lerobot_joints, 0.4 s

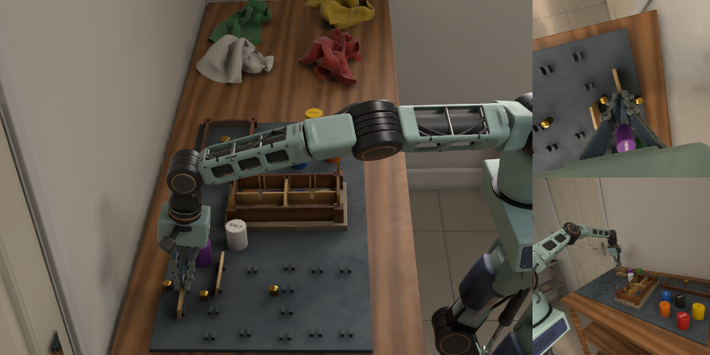R joints -20 71 -37 43 36 66 91, 752 85 69, 15 -2 -99, 98 -10 15, 5. Torso joints 387. Base. Camera 548 1333 1261, 1 -80 -60, -100 4 -7
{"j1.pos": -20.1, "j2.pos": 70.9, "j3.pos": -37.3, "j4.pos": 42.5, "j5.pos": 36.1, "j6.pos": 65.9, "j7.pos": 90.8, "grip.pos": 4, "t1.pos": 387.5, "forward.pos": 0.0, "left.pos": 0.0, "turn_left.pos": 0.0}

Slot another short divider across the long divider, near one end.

{"j1.pos": -19.9, "j2.pos": 63.3, "j3.pos": -37.6, "j4.pos": 48.8, "j5.pos": 34.7, "j6.pos": 68.6, "j7.pos": 87.2, "grip.pos": 0, "t1.pos": 387.5, "forward.pos": -0.1, "left.pos": 0.0, "turn_left.pos": 0.0}
